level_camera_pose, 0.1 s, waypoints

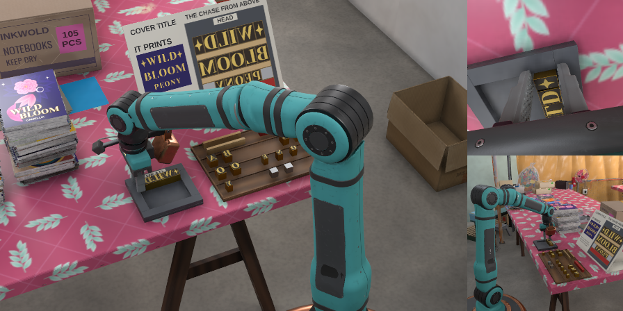R -247 1345 1413, 0 100 1, -41 0 91, 29. Camera 1378, 0 66 75, 100 1 0
R438836603500600501459500591029

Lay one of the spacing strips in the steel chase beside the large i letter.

R438833603500600500460500592029
